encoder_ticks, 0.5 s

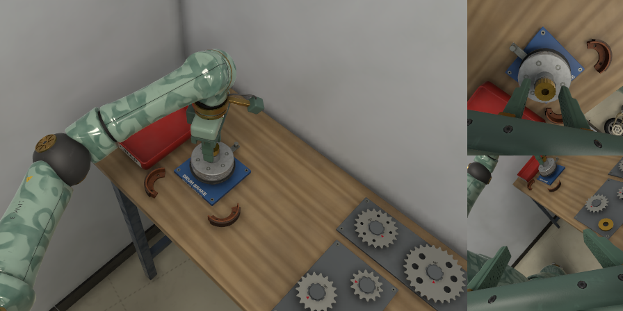R joints 82 38 -31 136 -113 100 4, 392 -57 1081, 16 77 -62, 87 -41 -29, 110. L joints 91 50 -56 72 128 -139 -163, 601 413 921, 0 -1 -100, -79 -61 1, 43. Torso joints 202. Camera 279 -40 1673, 37 44 -82, 79 -61 3
2985,2482,1695,3594,758,3181,2099,110,3088,2619,1406,2862,3501,468,194,43,202

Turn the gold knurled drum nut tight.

2985,2482,1695,3594,759,3181,2099,110,3119,2629,1349,2857,3506,510,429,43,202
